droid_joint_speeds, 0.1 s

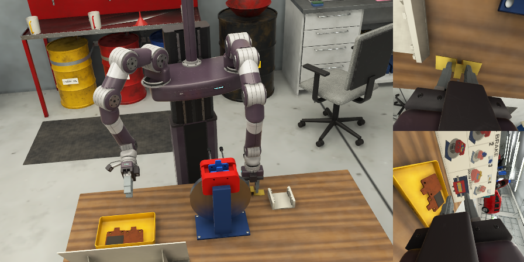R joints 55 74 51 75 -41 -80 -104, 379 -391 178, 89 -15 -42, 41 -8 91, 29. L joints -6 90 22 77 -1 -10 -6, 341 158 22, 1 0 -100, -22 -98 0, 33. Torso joints 930. Base. Camera 1743 -353 1311, -83 16 -54, 23 97 -6

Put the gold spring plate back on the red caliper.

[0.00, 0.00, 0.00, 0.00, 0.00, 0.00, 0.00, 0.70, 0.00, -0.01, 0.00, 0.00, 0.02, 0.02, -0.02, 1.00, 0.000, 0.000, 0.000, 0.00]
